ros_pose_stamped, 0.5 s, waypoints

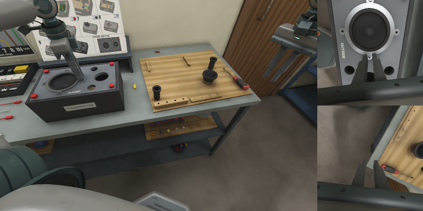R 684 -228 979, 0 0 -100, 62 78 0, 20. L 464 505 946, 0 0 -100, 75 66 0, 15. Base. Camera 127 28 1322, 60 22 -77, 34 -94 0
right_pose: {position: {x: 0.6845, y: -0.2280, z: 0.9789}, orientation: {x: -0.329, y: -0.944, z: 0.002, w: 0.000}}
right_gripper: {position: 0.0203}
left_pose: {position: {x: 0.4641, y: 0.5048, z: 0.9460}, orientation: {x: 0.413, y: 0.911, z: -0.002, w: 0.001}}
left_gripper: {position: 0.0147}
base: {forward: 0.0000, left: 0.0000, turn_left: 0.000}

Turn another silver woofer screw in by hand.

right_pose: {position: {x: 0.6845, y: -0.2281, z: 0.9789}, orientation: {x: -0.329, y: -0.944, z: 0.001, w: 0.000}}
left_pose: {position: {x: 0.4639, y: 0.5040, z: 0.9457}, orientation: {x: 0.414, y: 0.910, z: -0.002, w: 0.001}}
left_gripper: {position: 0.0000}
base: {forward: 0.0000, left: 0.0001, turn_left: 0.000}
